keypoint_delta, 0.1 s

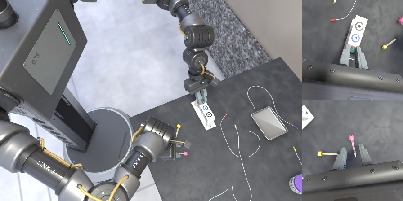R 50 914 231, 38 92 -2, -5 0 -100, 32. L 161 885 434, 20 90 -38, -88 0 -47, 14. Camera 969, -5 90 44, 100 6 0

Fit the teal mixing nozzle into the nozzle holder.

R500520499500500496500500505 L500496500487499493514499507
